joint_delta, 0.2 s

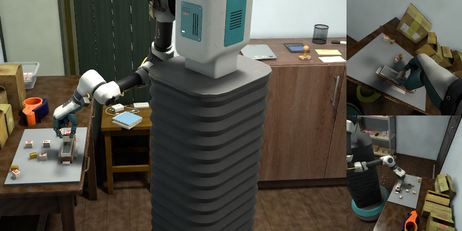R joints -22 20 114 -11 -66 53, 317 -370 847, 0 0 -100, 78 -63 0, 10, tips 16 30 124, 15 65 125, 6 45 63, -10 42 56, -22 42 51. Torso joints 449. Base. Camera 1103 974 1712, -62 -63 -46, -72 70 1

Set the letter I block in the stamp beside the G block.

R494507498511516481490t501508498i501492498m500500500r500500500l500500500 B500500500
